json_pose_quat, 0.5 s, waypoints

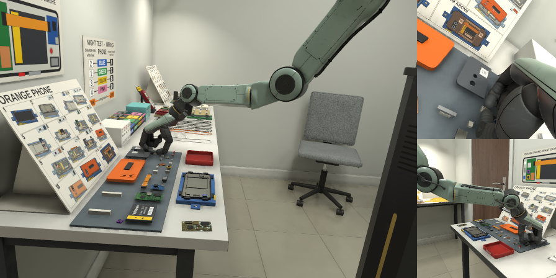R 600 391 6, 0 0 -100, 60 80 0, 0, tips 22 44 129, 25 68 131, 8 53 90, -14 48 79. Base. Camera -387 771 376, 82 -50 -27, -50 -86 8
{"arm": {"position": [0.600, 0.391, 0.006], "rotation": [0.000, 0.315, 0.949, -0.001], "gripper": 0.000, "thumb": [0.022, 0.044, 0.129], "index": [0.025, 0.068, 0.131], "middle": [0.008, 0.053, 0.090], "ring": [-0.014, 0.048, 0.079]}, "base": [0.000, 0.000, 0.000]}

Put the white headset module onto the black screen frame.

{"arm": {"position": [0.601, 0.391, 0.005], "thumb": [0.023, 0.049, 0.126], "index": [0.025, 0.065, 0.129], "middle": [0.008, 0.052, 0.082], "ring": [-0.014, 0.048, 0.074]}}
